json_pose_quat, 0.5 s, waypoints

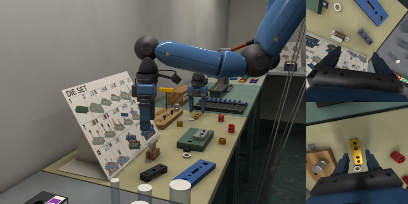R 397 -327 35, -1 0 -100, -97 25 1, 50. L 565 271 162, 0 0 -100, 0 100 0, 94. Base. Camera 440 1158 450, 12 -96 -25, -99 -12 0
{"right": {"position": [0.397, -0.327, 0.035], "rotation": [0.001, 0.612, -0.791, -0.003], "gripper": 0.050}, "left": {"position": [0.565, 0.271, 0.162], "rotation": [0.000, 0.000, -1.000, 0.000], "gripper": 0.094}, "base": [0.000, 0.000, 0.000]}

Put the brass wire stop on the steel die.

{"right": {"position": [0.398, -0.326, 0.018], "rotation": [-0.001, 0.616, -0.788, 0.002]}}
